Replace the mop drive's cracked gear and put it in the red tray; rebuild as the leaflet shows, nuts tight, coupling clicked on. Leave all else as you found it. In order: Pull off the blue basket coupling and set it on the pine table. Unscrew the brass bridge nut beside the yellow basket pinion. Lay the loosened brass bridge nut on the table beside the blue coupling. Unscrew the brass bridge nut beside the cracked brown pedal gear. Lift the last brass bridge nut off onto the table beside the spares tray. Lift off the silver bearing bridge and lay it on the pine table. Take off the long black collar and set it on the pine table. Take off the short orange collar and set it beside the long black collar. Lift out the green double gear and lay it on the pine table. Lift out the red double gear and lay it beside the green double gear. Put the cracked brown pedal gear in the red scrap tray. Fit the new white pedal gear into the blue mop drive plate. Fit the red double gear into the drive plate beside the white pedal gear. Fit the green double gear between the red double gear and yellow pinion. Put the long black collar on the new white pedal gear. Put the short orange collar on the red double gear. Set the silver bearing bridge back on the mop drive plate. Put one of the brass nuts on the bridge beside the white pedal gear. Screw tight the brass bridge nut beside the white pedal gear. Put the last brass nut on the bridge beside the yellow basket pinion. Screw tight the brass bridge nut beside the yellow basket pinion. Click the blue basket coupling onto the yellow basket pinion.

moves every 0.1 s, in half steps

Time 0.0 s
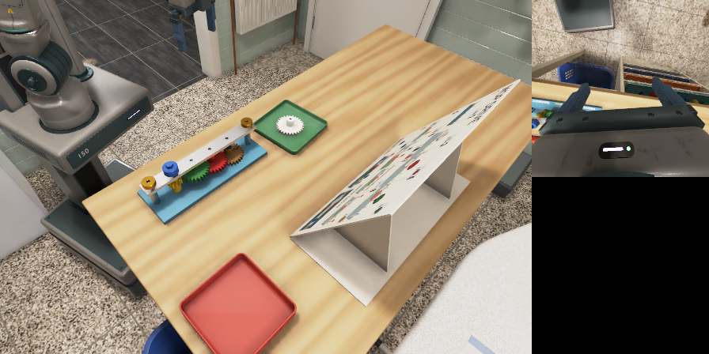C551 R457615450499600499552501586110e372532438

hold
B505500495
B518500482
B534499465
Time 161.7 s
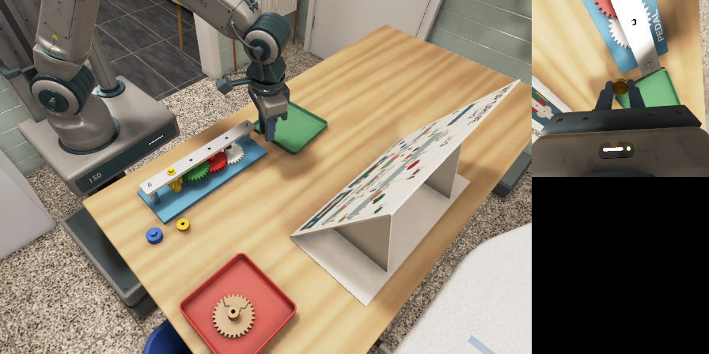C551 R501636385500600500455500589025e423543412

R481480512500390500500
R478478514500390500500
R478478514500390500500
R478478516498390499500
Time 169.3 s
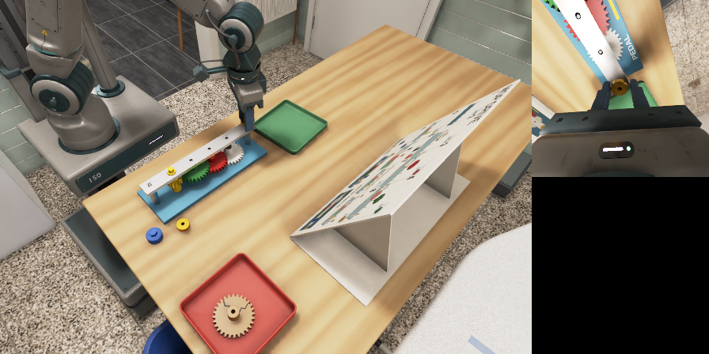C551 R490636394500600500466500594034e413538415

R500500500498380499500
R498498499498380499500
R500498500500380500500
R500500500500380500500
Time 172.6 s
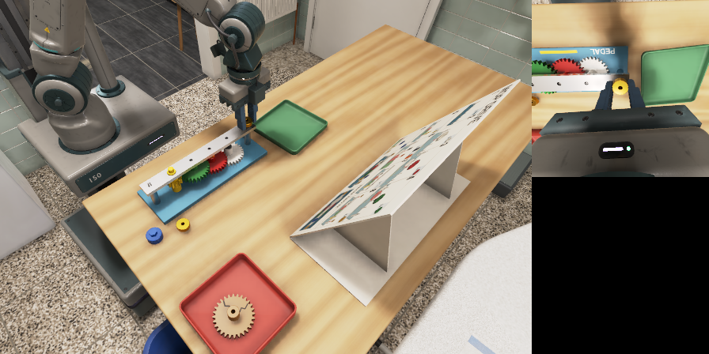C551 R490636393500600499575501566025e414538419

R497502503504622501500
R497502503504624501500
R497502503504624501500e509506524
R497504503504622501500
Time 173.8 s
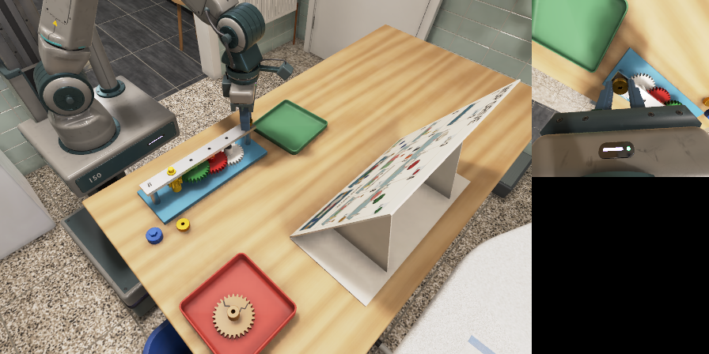C551 R490635394500600499492499400025e418542434

R499504502502506501500
hold
hold
R499504502502498501510
R499504502502498501509
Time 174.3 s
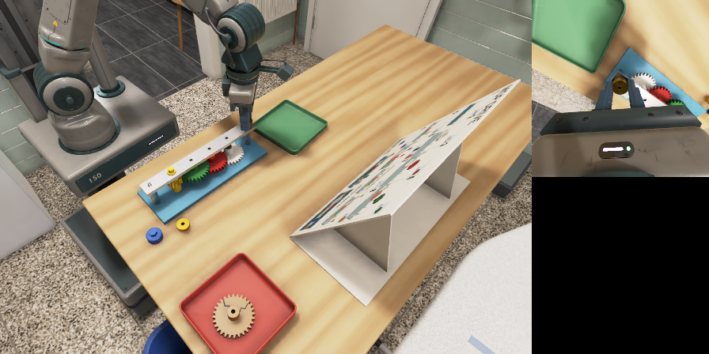C551 R490635394500600499491499400035e419542434

hold
hold
R498500499500492500500
R499500497500454500500
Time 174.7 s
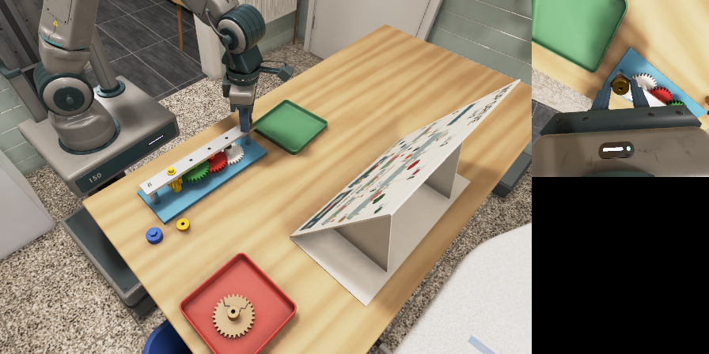C551 R490636394500600500493500400034e419542434

R501500498501410498500
R501500498501386498500
R500498500499380497500
R500498500499380497500
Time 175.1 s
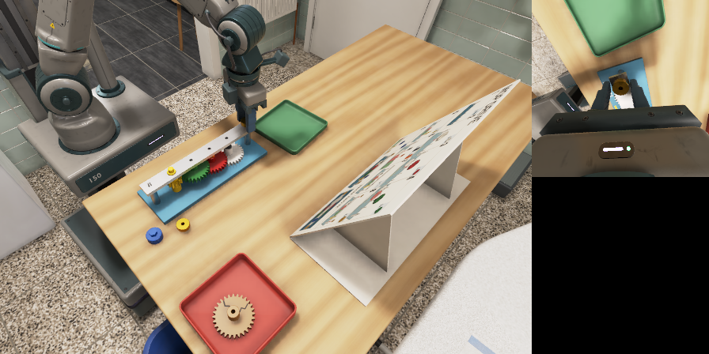C551 R490636394500600500560500420034e417540428

R500498500499380497500
R500500500499380497500
R500498500499380497500
R500498500498382499500
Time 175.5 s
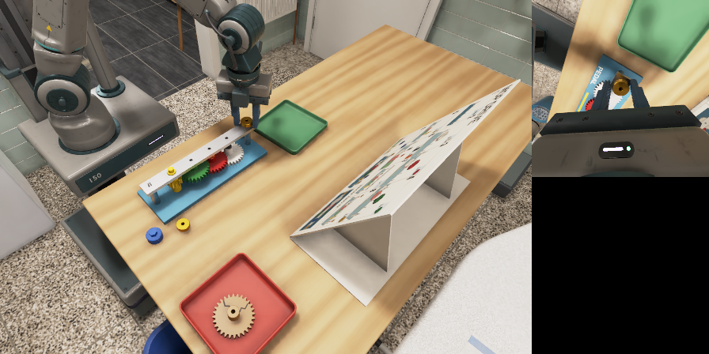C551 R490636394500600500600500492034e415539422

R500500500498382499500
R499500502500380500500
R500498500501380498500e498498489
R500498500499380497500
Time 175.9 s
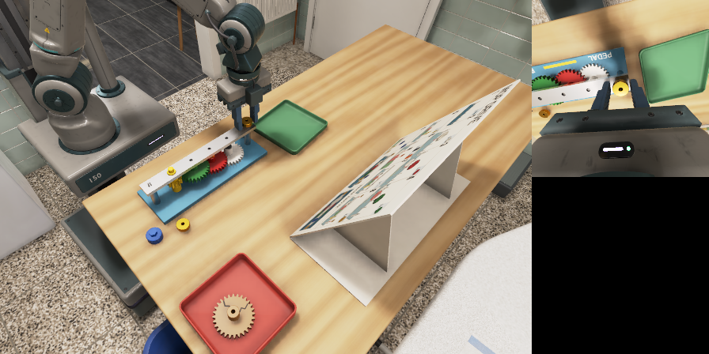C551 R490636394500600500572500569034e414538419

R500500500499380497500
R498500499498380499500
R501500498498380499500
R500500500498380499500
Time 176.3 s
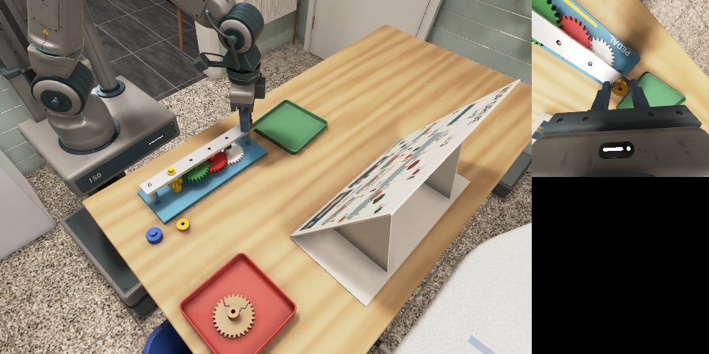C551 R490636394500600500496500600034e413538416

R500500500498380499500
R500500500500380500500
R500498500501380498500
R500498500499380497500
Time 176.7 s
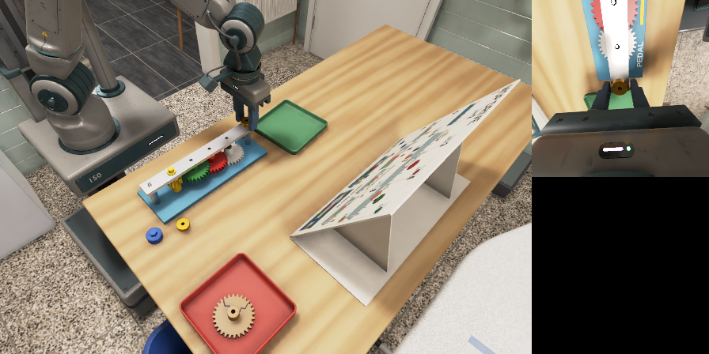C551 R490636394499600500430499571034e412538413

R498498499499382497500
R500500500498382499500
R500500500498380499500
R500500500498380499500
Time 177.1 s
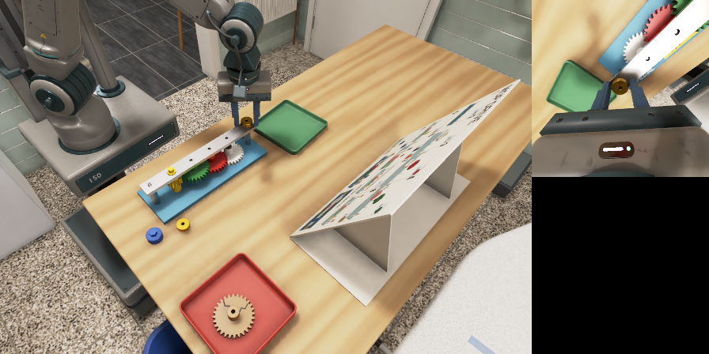C551 R490636394500600500401500484034e411538410

R498500499498388499500e498500493
R500500500500428500500
R500500500500470500500
hold
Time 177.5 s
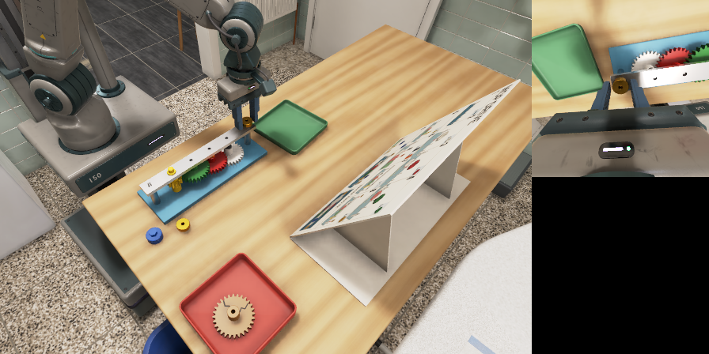C551 R490636394500600500423500436034e411538409

hold
R500500500500500500466
hold
hold
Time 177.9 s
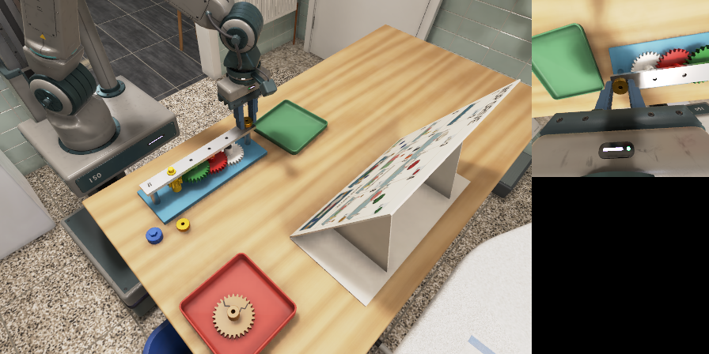C551 R490636394500600500424500435026e411538409

hold
R500500500500508500500
R500500500500548500500
R500500500502592501500
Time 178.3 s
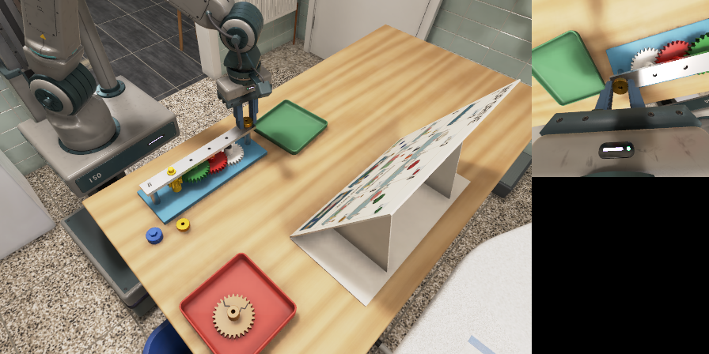C551 R490636394500600500412500453025e411538409

R500500500502616501500
R498500499502620501500
R498500499502620501500
R498500499502620501500e504500518
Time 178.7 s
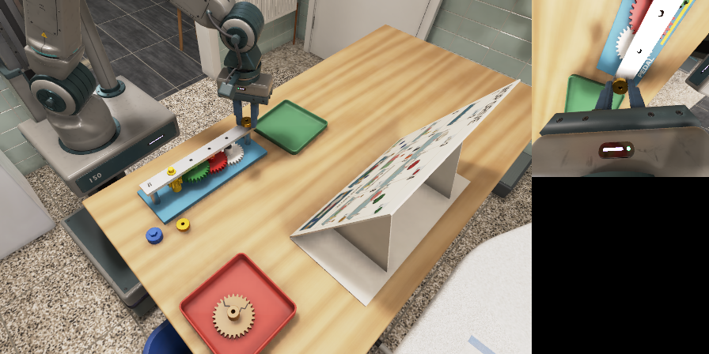C551 R490636394500600499403500525025e412538411

R498500499502620501500
R498500499502620501500
R496500499504620501500
R496500499504620501500
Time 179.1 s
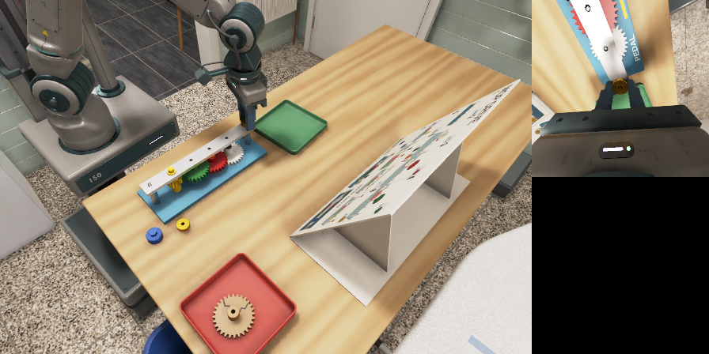C551 R490636394500600499464501593025e413538414

R496500499504622501500
R496502499504622501500
R496502499504620501500e508504520
R496502499503620503500
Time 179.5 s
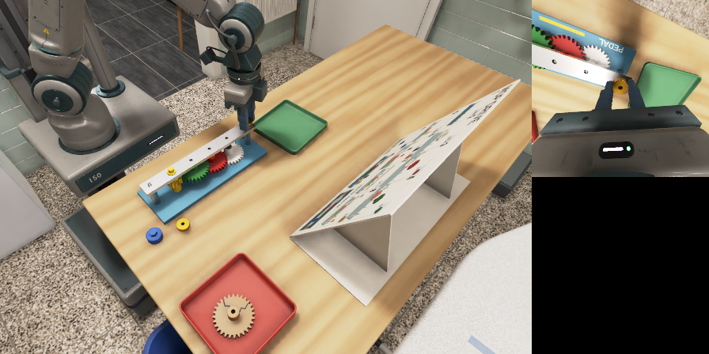C551 R490636393501600499546501589025e413538417

R496502501503620503500
R496502501504620501500
R496502501504620501500
R497502501504620501500
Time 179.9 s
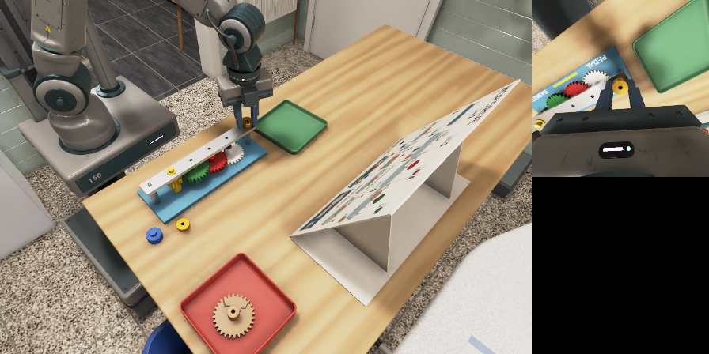C551 R490636393500600499594500534025e414539421

R497502501504620501500
R497502503504620501500e508506526
R497504503504622501500
R497504503503620503500
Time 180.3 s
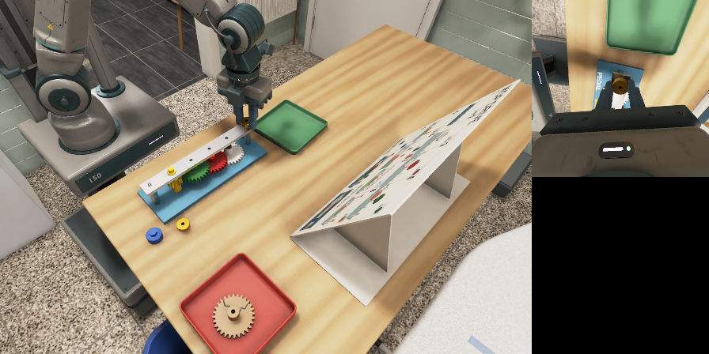C551 R490636393501600499588499452025e416540426

R497504501503620503500
R497504501503620503500
R497504501503620503500e516512535
R499504502503612503500
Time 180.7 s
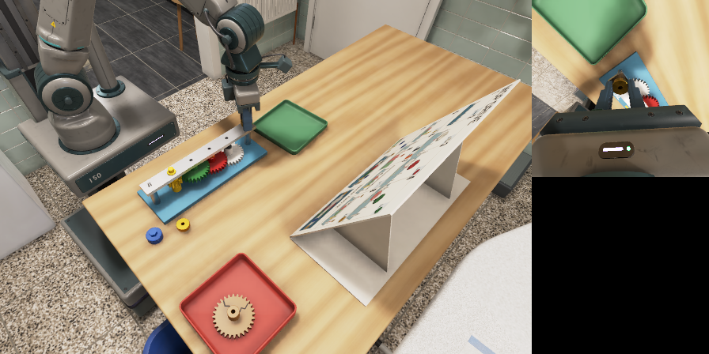C551 R490636393501600499512499401025e417541431

R499504502501574503500
hold
hold
R497504501501500503500
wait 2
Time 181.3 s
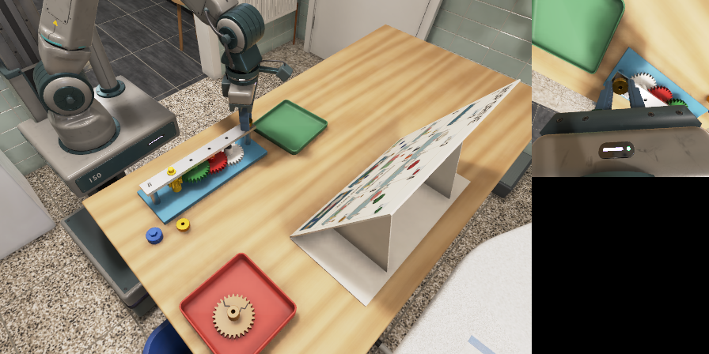C551 R490636394501600499489499401025e419542434

R497504501501498503510
R497504501501498503509
R500502500502492501500
R501500498500454500500
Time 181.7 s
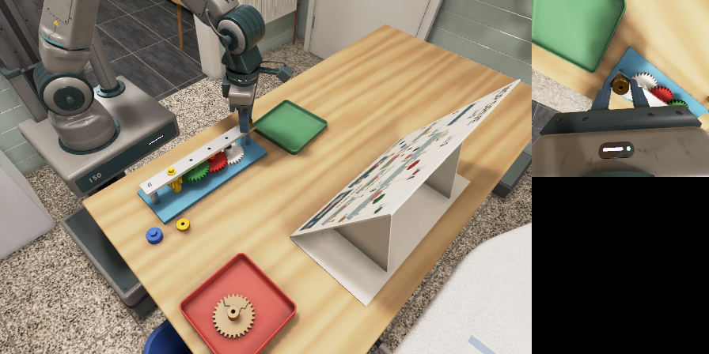C551 R489636394500600500491500400034e419542434

R503500499501410498500
R502500501501384498500
R500498500499380497500
R499498497499380497500
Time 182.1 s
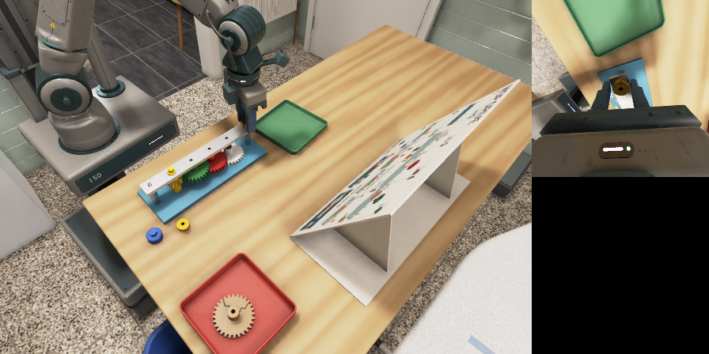C551 R490636394500600500559500419034e417540428

R501498498499380497500
R501498498499380497500
R499498502499380497500
R498498499498380499500
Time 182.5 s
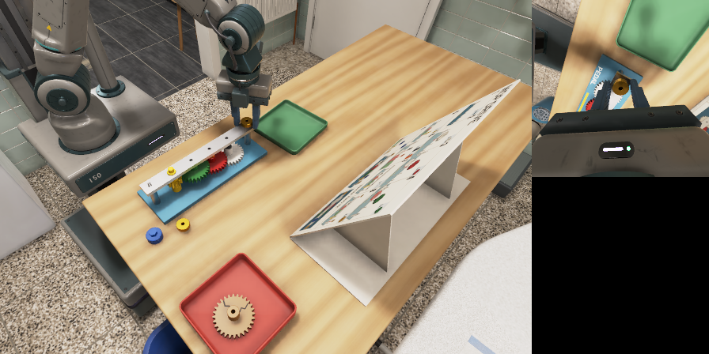C551 R490636394500600500600500491034e415539423

R500500500498380499500
R500500500500382500500
R499500502501382498500
R500500500499380497500
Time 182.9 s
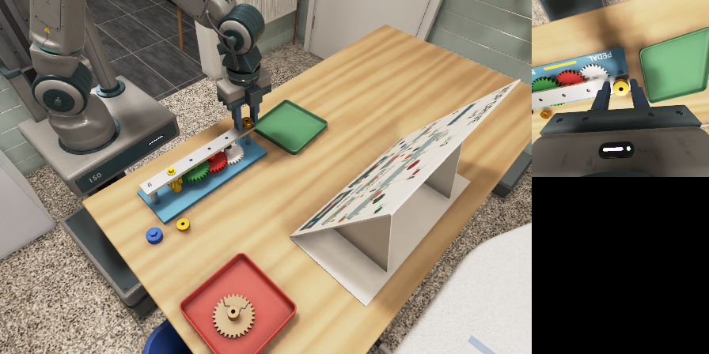C551 R490636394500600500574500568034e414538418

R500500500499380497500
R500500500498380499500e499500491
R500498500498380499500
R500498500498380499500
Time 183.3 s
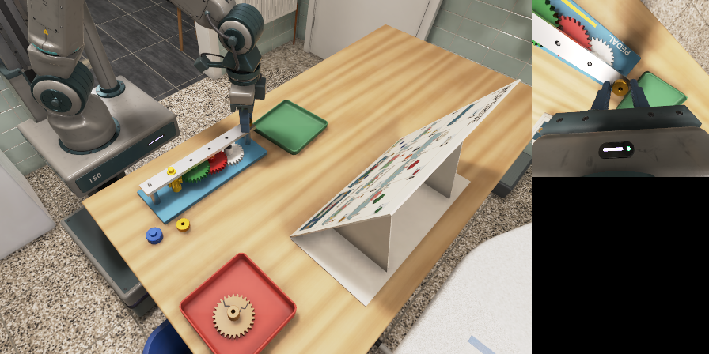C551 R490636394500600500497500600034e413538416

R499498497498380499500
R500500500498380499500
R499500502500380500500
R500500500500380500500
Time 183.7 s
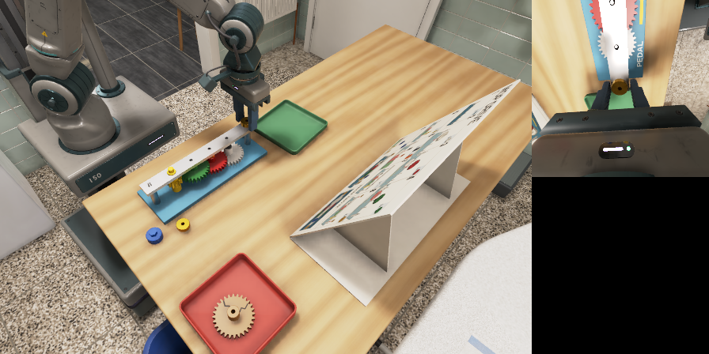C551 R490636394500600500423500564034e412538413

R501500498499382497500
R500500500499380497500
R498498499498380499500
R500500500498380499500
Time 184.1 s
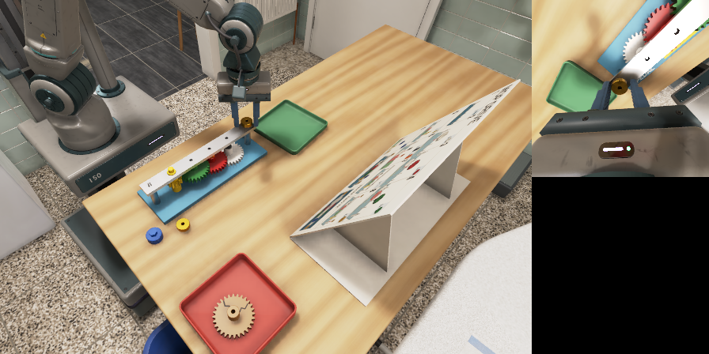C551 R490636394500600500401500485034e412538410

R500500500500388500500
R500500500500428500500
R501500498500470500500
R500500500
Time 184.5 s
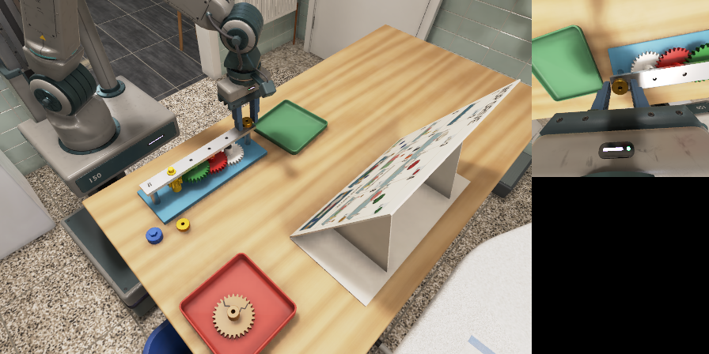C551 R490636394500600500423500437034e411538408

hold
R500500500500502500466
hold
hold
